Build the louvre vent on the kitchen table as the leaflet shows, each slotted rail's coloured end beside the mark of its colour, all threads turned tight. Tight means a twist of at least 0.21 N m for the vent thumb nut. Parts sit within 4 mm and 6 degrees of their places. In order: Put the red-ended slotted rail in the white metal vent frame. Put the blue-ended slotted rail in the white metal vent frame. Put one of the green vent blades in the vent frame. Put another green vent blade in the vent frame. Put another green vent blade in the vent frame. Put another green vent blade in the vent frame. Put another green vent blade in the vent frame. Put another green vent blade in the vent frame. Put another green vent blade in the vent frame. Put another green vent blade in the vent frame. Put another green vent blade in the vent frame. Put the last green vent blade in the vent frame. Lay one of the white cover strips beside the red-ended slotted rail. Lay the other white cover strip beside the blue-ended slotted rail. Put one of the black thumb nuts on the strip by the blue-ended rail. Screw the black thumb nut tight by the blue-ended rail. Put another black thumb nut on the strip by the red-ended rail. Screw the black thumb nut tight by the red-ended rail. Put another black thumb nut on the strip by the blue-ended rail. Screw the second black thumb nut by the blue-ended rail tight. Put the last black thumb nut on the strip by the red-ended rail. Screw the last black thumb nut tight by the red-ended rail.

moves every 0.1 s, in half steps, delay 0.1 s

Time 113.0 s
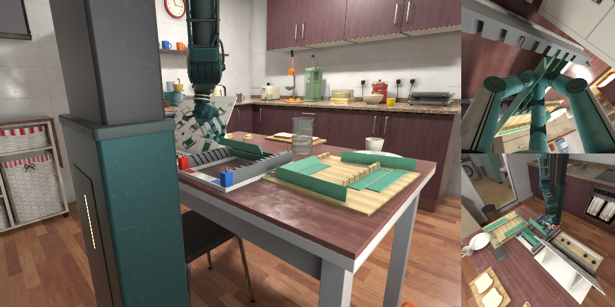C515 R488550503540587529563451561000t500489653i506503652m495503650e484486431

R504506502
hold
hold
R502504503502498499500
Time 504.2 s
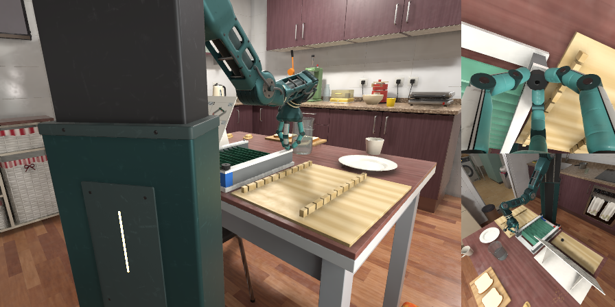C515 R555556494500600499547499412022t500479652i516509652m483510653e518501433

R498500500502620500500t500504498i495497497m506496497
R498500502500618498500t500499500i501500500m499500500
R498498502500568498500
R500498502500480498500t500498500i502501500m498501500
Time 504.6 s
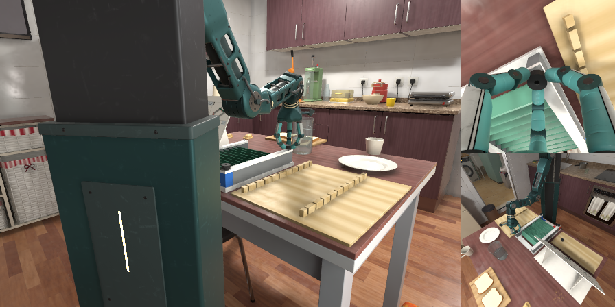C515 R555556494499600500468499405025t500479652i518510652m482510653e508509428

R500502500500412498500t500498500
R502502500500384500500
R502500500500380500500t500501500
R502498500500382500500t500501500
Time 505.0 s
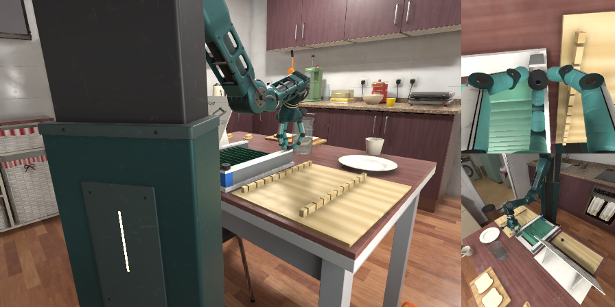C515 R555557494500600499515499401028t500477652i519511652m481511653e512507430

R500500500500382500500t500504500i497498500m505497499
R500498502500382502500t500504500
R500498502500430502500i497498501m505497500
R500498502500520502500t500501499i498499499m503498498
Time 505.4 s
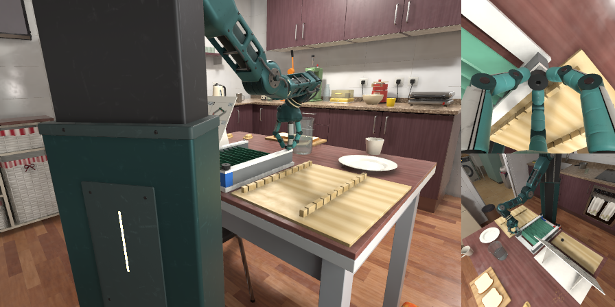C515 R555556494500600500588500452025t500479653i518510652m483510653e523495438

R500500500500590500500t500504498i493496496m509495495
R500500498500616500500t500508496i490494494m514492492
R498500500502618500500
R498498502500618498500m512493494
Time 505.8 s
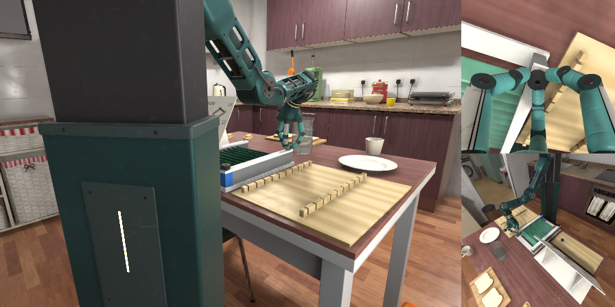C515 R555557494499600499547499412022t500479652i517510652m484509652e518501433

R500498500500620498500t500504499i495497498m506497497
R500498500500618498500t500499500i500500501m499500500
R500498502502568498500i501501500
R500498502502480498500t500498500i502501500m499501500
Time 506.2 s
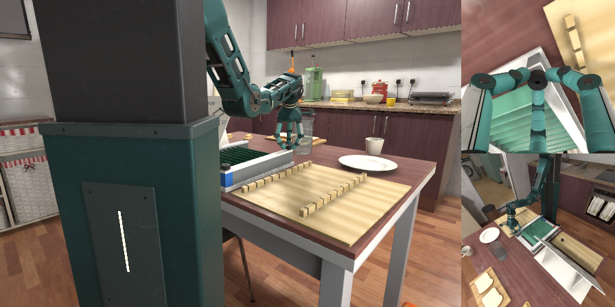C515 R555556494499600499468499405025t500479652i518510652m482510653e508509428

R500500500500412500500t500498500
R502500500500386500500
R502500500500380500500m499500500
R500500500500380500500t500501500
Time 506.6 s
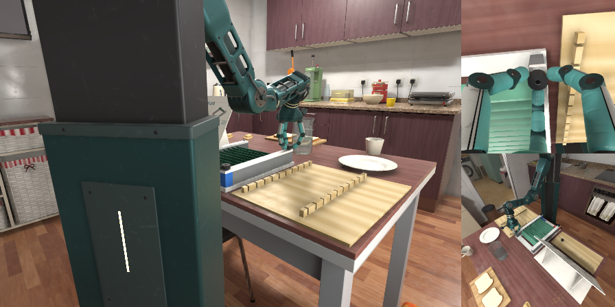C515 R555556494500600499515499401028t500477652i519511652m482511653e512507430

R500498500500382502500t500504500i496498500m501499499
R500498502500382502500
R500498502500432502500t500504501m501500500
R498500500500520502500t500502499i499499499m503498499
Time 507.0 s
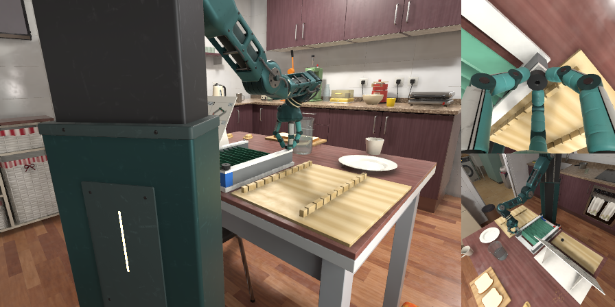C515 R555556494501600500588499452025t500479653i517510653m481511653e523495438

R498500498500588500500t500505498i494497497m509495497
R498500498500616500500t500508496i491495495m513492494
R498500500500620500500t500509496i489494495m512493494
R498500500502618500500
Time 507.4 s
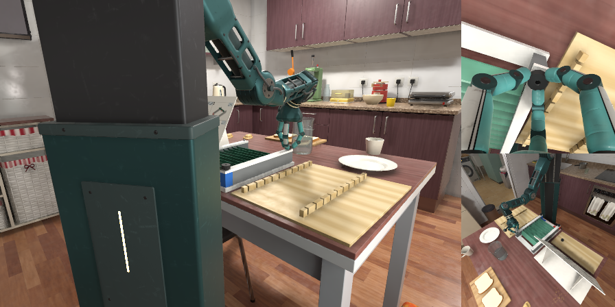C515 R555556494500600499547499412023t500480652i517510652m483510652e518501433

R498498500502620498500t500504498i495497497m505497497
R498498500500620498500t500499500i501500500m500500501
R500498502502568498500t500499500i501501500m499501500
R500498502502482498500t500498500i502501500m498501500
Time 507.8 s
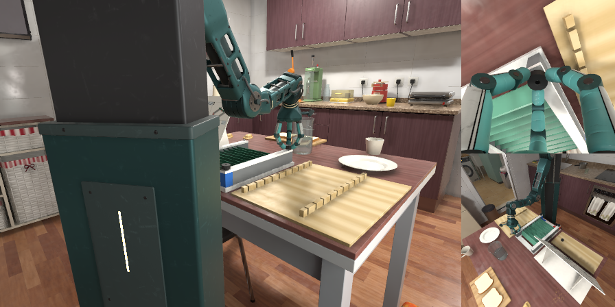C515 R555556494499600499469499405025t500479652i518510652m482510653e508509428

R500500500500412500500t500498500i501501500m498501499
R502500500500386500500t500498500
R502500500500382500500
R502500500500382500500
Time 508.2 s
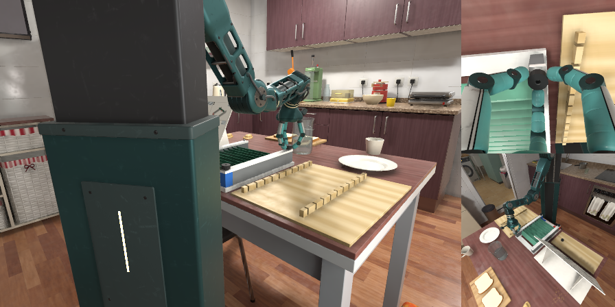C515 R555556494500600500525499403029t500477652i519511652m481511652e513507430

R500498502500382502500t500505500i496498500m503498500
R500498502500382502500
R500498502502432502500t500505500i496498500
R500500500502520500500t500502499i498499499m501499499
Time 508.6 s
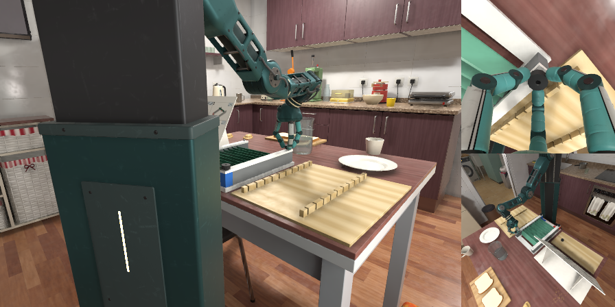C515 R555556494500600500588499452025t500479653i518510653m482511652e523495438

R500500498500590500500t500505498i494496497m506496497
R498500498500616500500t500508496i490494495m511494495
R500500500500620500500t500510496i489494494m511493495
R500500500500620500500i489494494
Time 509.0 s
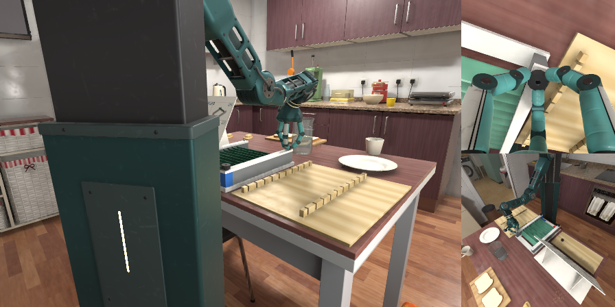C515 R555557494500600499547500412023t500480652i517510652m483510652e518501433

R500498500500620498500t500504498i494497497m505497498
R498498500502620498500t500499500i500500501m499500500
R498498500502596498500t500499500i501501500
R500498502502550498500t500498500i502501500m498501500
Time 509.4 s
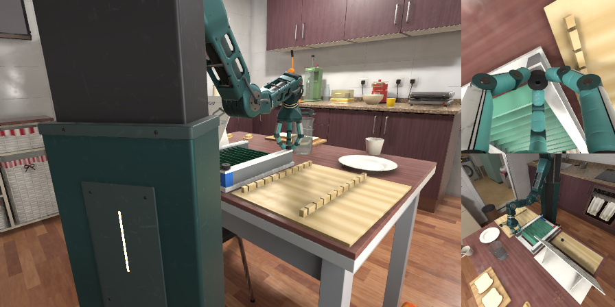C515 R555556494499600500468499405024t500479653i518510653m482510652e509509428

Rt500498500i502501500m498501500
R502500500500502498500i501501500
R500500500
Ri501501500
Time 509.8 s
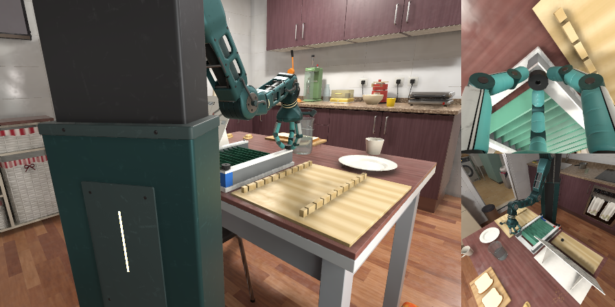C515 R555556494500600500456500410029t500477653i519511653m481511652e506510428

R500500500500476500500
R500500500500432500500
R502500500500396500500
R502500500500384500500
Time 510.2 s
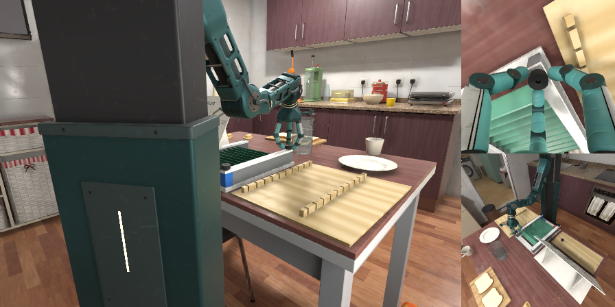C515 R555556494500600500484500401030t500477653i520512653m480511652e508510428

R502498500500382502500m499500501
R500498500500382502500
R500498502502382502500t500506500i495497500m504498501
R500500502500380502500m505497500
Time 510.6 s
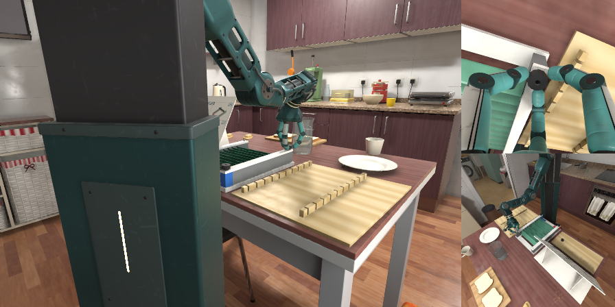C515 R555557494501600499562499422030t500477653i520512653m480512653e518502433

R500498502500432502500i495497500m505497500
R500498500500520500500t500503499i498499499m503498499
R500500498500590500500t500506497i493496496m509495495
R500500498500616500500t500509495i489494494m513492493
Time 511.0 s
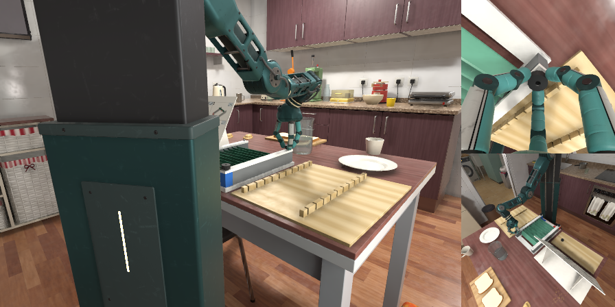C515 R555556494500600500579499438025t500480653i518510653m481511654e523494438

R500500498500620500500t500511495i488493494m514492493
R500500500500620498500m512493494
R498498500502620498500t500505498i494497497m506496497
R498498500502618498500t500499500i501500500m499500500
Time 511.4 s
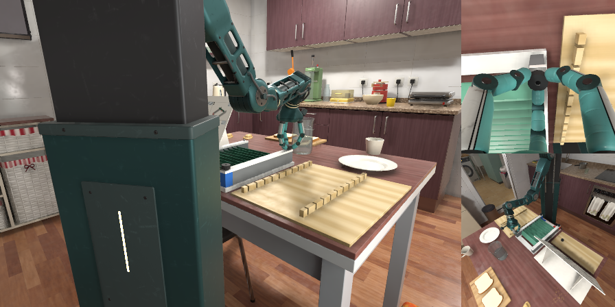C515 R555557494499600499507499400022t500481653i517510652m483510653e513506430

R500498500502568498500
R500498500500480498500t500498500i502501500m498501500
R500500500500412498500t500498500i502501500m498501500
R502500500500384500500t500498500i502501500m497502500
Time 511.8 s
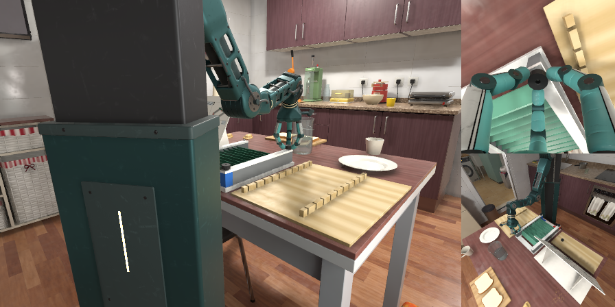C515 R555556494500600500475500403026t500478653i519511653m482510653e508510428

R502500502500382500500t500498500i502501500
R502498502500382502500t500499500
R500498500500382502500t500506500i495497500m505497500
R500498500502382502500i495497500
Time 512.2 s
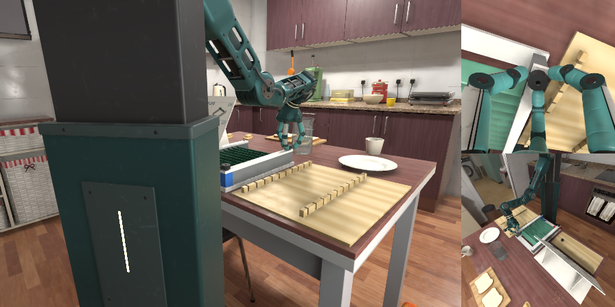C515 R555557494500600499562499422031t500476653i521512653m479512653e518502433

R498498502502432502500t500506500
R500500500500520500500t500503499i498499499m502499499
R502500500500590500500t500505497i494496496m507496496
R500500498500616500500t500509496i490494495m512493494
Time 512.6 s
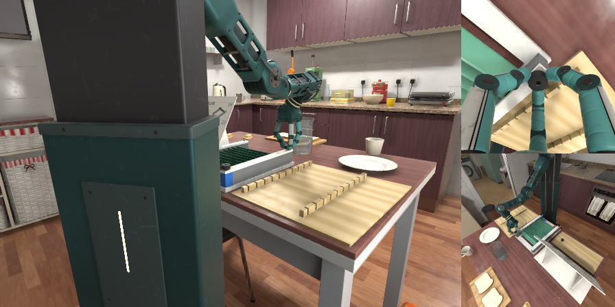C515 R555557494500600500579500438024t500480654i518510653m482510653e523495438

R500500500500620500500t500512495i487493494m514492493
R500500500500618500500
R500498500500618498500t500505498i494496497m506496497
R500498498500618498500t500499500i501500500m499500500
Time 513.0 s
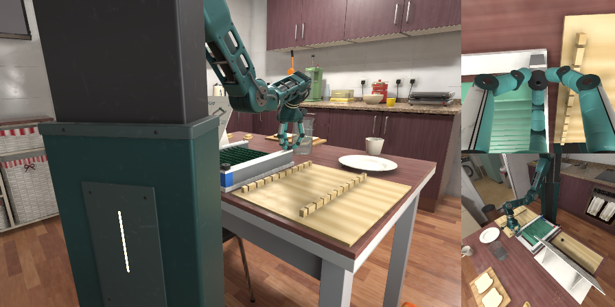C515 R555557494499600499507499400022t500481653i517510652m483510653e513506430

R500498500502568498500t500498500i501501500
R498500500502480498500t500498500i502501500m498501500
R500500500500412498500t500498500i502501500m498501500
R502500500500386500500t500497500i502501500m497502500
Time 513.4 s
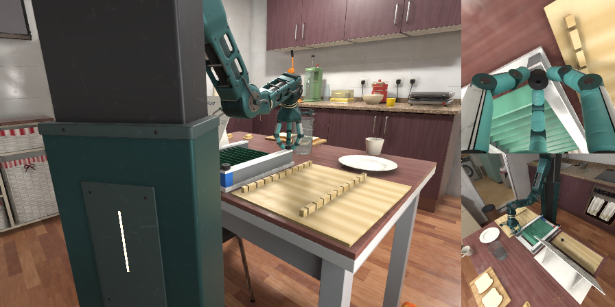C515 R555557494500600500484500401027t500478653i519511653m482511653e508510428

R502498502500380502500m498501500
R500500502500380502500
R500498502500382500500t500507499i495497499m505497499
R500498500500382502500t500507499
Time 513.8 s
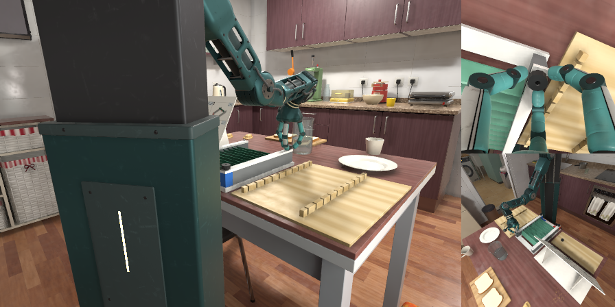C515 R555557494500600500562499422031t500476653i521512653m479512653e518502433

R498498500502432502500i495497500m505497500
R500498500500520502500t500502499i499500500m501499500
R500500498500590500500t500505498i495497497m506496497
R500500498500616500500t500509496i491495495m510494494
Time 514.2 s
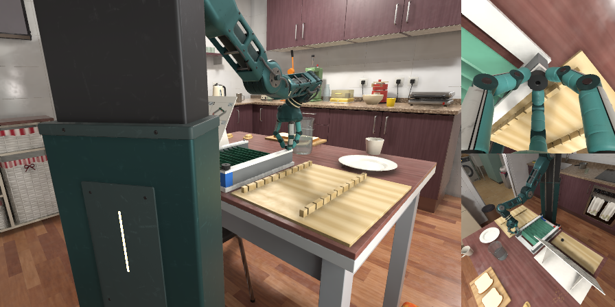C515 R555557494500600499579500438024t500479653i517510653m482511653e523494438

R498500500500620500500t500511495i488493494m512493493
R498500500500618500500m511494494
R500498500500618498500t500505498i494497498m505497498
R500498500500620498500t500499500i501500500m500500501
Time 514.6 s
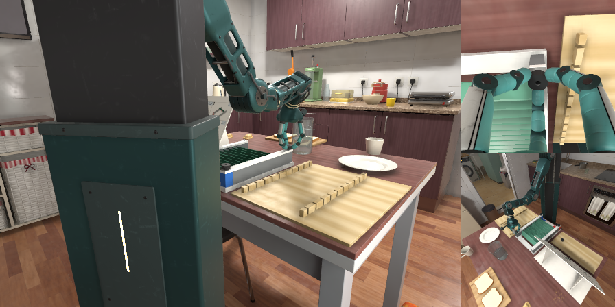C515 R555557494499600499508499400022t500480653i517510652m483510652e513506430

R498498500502570498500t500498500m499501500
R498498500502482498500t500498500i502501500m499501500
R500500500500412498500t500498500i502501499m498501499
R504500500500386498500t500498500m498501500
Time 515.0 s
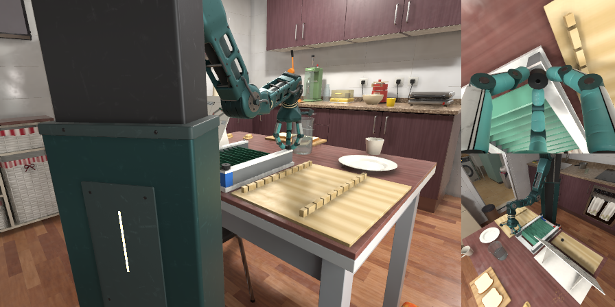C515 R555556494500600500484500401027t500477653i519511653m482510652e508510428

R502500502500380500500
R502500502500380502500i501500500
R500498502500382502500t500506500i497498501m504498501
R500498500502382502500
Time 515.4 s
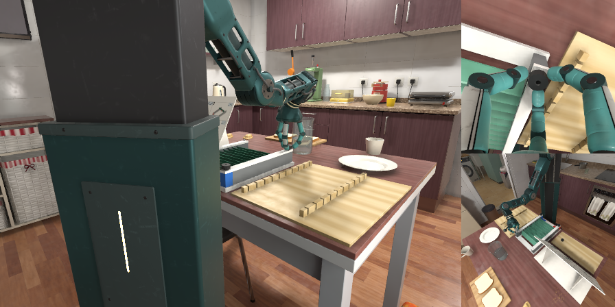C515 R555557494500600499563499422030t500476653i520512652m481511652e518502433

R500498502502432502500t500506499
R500498500500520500500t500503499i498499499m503498499
R502500500498590498500t500506497i494496497m508495496
R500500498500616500500t500509496i490494495m513493493
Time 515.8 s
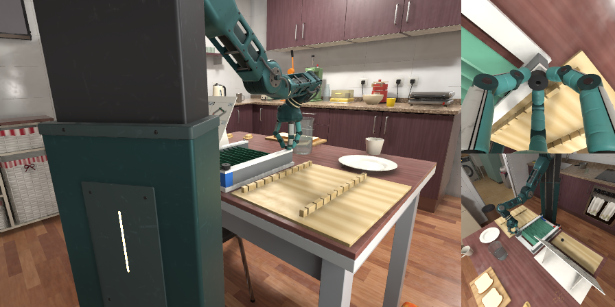C515 R555557494500600499579500438024t500480653i518511653m482510654e523494438

R500500500502620500500t500511495i488493494m513492493
R500500500502618498500
R500498500500618498500t500505498i495497497m506496497
R500498500500618500500t500499500i501500500m500500501
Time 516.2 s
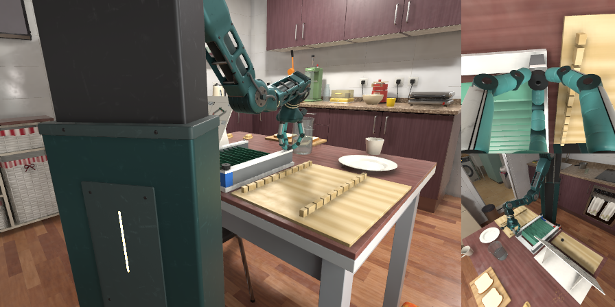C515 R555557494500600500507500400022t500481653i517510652m483510653e513507430

R500498500502568500500t500499500i501501500m499501500
R500500500502480498500t500498500i502501500m498501500
R500500498500412500500t500498500i502501500m498501499
R500500500500386500500t500497500i502501500m498501500
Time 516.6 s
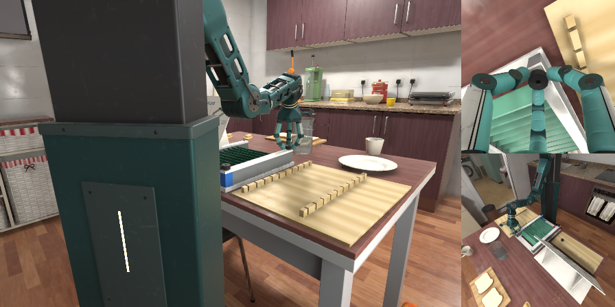C515 R555557494500600500476500403026t500479653i519511652m482510653e508510428

R500500502500380500500m498501500
R500500502500380500500m498501500
R500498500500382502500t500506499i496498500m505497499
R500498500500382502500
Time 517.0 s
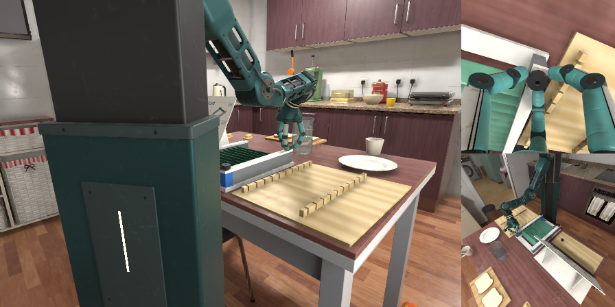C515 R555557494501600500563499422031t500476653i521512652m480512653e518502433

R498498502500406502500t500506500i496497500
R498498500500452502500t500501500i499500500m501499500
Rt500504498i495497497m506497497
Rt500507496i490494495m511494494
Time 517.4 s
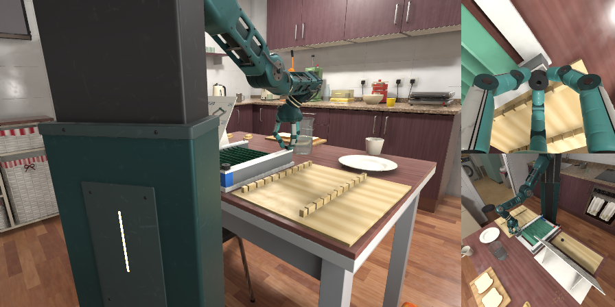C515 R555557494500600500593500464025t500480653i518511653m482510653e525490441

R500500500500500500500t500508496i489494494m512493494
Rt500506498i491495496m509495496
Rt500505498
R500498500500524500500
R502498500500570500500
R502500500500604498500
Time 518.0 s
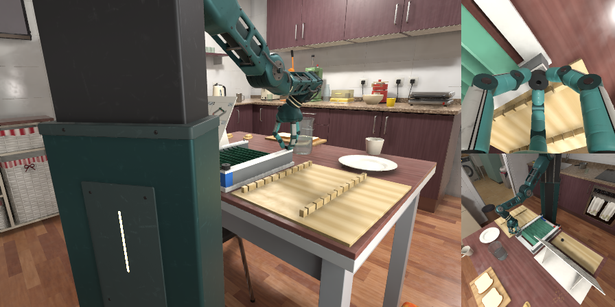C515 R555557494500600500591500459023t500481652i517510652m483510652e525491440

R500500500500616498500
R500500500500618500500t500508497i491495496m511494495
R500500500500618500500t500509496i489494495m512494494
R500500500500618500500t500504498i494497497m506497497
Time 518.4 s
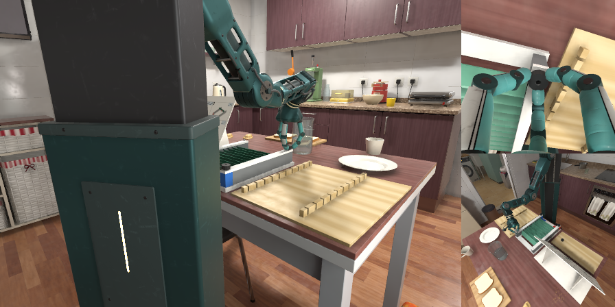C515 R555557494500600499537499407023t500480652i517510652m483510652e516504431

R500500498500618498500t500499500i500500501m500500501
R500498500502570498500i501501500m499500500
R498500500502480500500t500499500i502501500m499501500
R498502500500412500500t500498500i502501499m499501499
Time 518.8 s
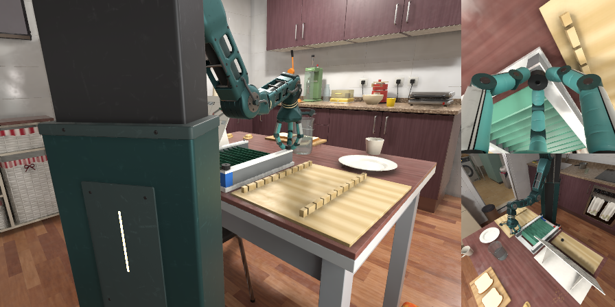C515 R555556494500600500467500406026t500479653i518510653m481511653e507510428

R500502500500384500500
R500500500500380500500
R500498500500380502500t500499500m499501500
R500498502500382502500t500506500i497498501m504498500
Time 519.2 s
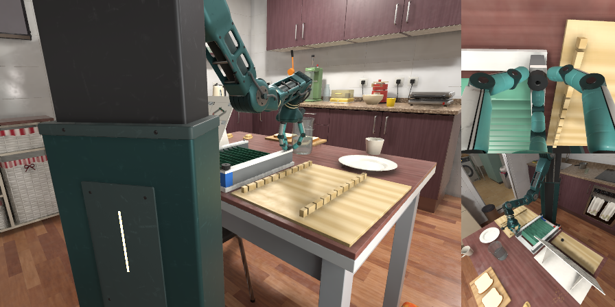C515 R555557494501600500526500403029t500477653i520511652m481511652e515505431

R500498502500382502500t500506500
R500498500500406502500i496498500
R500498500500452502500t500500499i495497499m500500499
Rt500504498i495497498m505497498
